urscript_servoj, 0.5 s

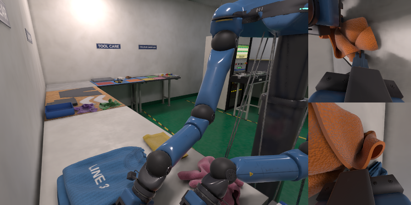R joints -18 26 60 -12 -46 -71, 715 -50 801, 67 5 -74, 74 5 67, 6. L joints -26 2 90 -22 -49 -59, 578 42 798, 74 -4 -67, -67 4 -74, 4. Torso joints 666. Base. Camera 792 260 1278, -52 -80 -29, -83 55 -1
servoj([-0.3075, 0.4615, 1.0523, -0.2167, -0.8044, -1.2348]) # right
rq_move(238) # right
servoj([-0.4571, 0.0407, 1.5786, -0.3897, -0.8594, -1.0309]) # left
rq_move(244) # left
set_torso([0.666])
set_base([0.000, 0.000, 0.0000])

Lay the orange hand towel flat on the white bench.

servoj([-0.3141, 0.4130, 1.2667, -0.2018, -0.9815, -1.2620]) # right
rq_move(240) # right
servoj([-0.4428, 0.0463, 1.7193, -0.3268, -1.0367, -1.1068]) # left
rq_move(237) # left
set_base([0.000, 0.000, 0.0002])
